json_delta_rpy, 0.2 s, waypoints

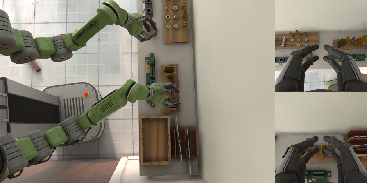R 680 -44 142, 76 -9 -65, -11 -99 0, 12, tips 18 -14 147, 18 14 147, -18 14 147, -18 -14 147. L 614 246 203, 66 -12 -74, -18 -98 0, 12, tips 18 14 147, 18 -14 146, -18 -14 146, -18 14 146. Camera 495 -158 1261, 2 14 -99, 99 -14 0

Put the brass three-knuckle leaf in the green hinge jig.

{"right": {"position": {"x": 0.0, "y": -0.1, "z": -7.2}, "rotation": {"roll": 0.4, "pitch": -0.5, "yaw": 0.0}, "thumb": {"thumb_x": 0.0, "thumb_y": -0.2, "thumb_z": 0.6}, "index": {"index_x": 0.0, "index_y": 0.0, "index_z": 0.3}, "middle": {"middle_x": 0.0, "middle_y": 0.4, "middle_z": 0.1}, "ring": {"ring_x": 0.0, "ring_y": -0.4, "ring_z": 0.1}}, "left": {"position": {"x": 0.0, "y": 0.0, "z": -0.1}, "grip": 0.10, "thumb": {"thumb_x": 0.0, "thumb_y": 0.2, "thumb_z": 0.1}, "index": {"index_x": 0.0, "index_y": -0.3, "index_z": 0.1}, "middle": {"middle_x": 0.0, "middle_y": -0.3, "middle_z": 0.1}, "ring": {"ring_x": 0.0, "ring_y": 0.3, "ring_z": 0.1}}}
